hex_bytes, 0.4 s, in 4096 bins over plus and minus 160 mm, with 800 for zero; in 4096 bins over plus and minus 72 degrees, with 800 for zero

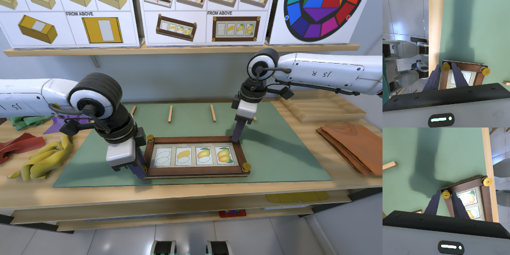R 175 375 328, 0 100 0, -42 0 -91, 36. L -156 376 189, 0 100 0, -29 0 96, 36. Base. Head 0 46. Camera 443, 0 72 70, 100 0 0

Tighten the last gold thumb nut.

7F97F67FE80180541AB7B8008008007FE80041FB85800800800800800
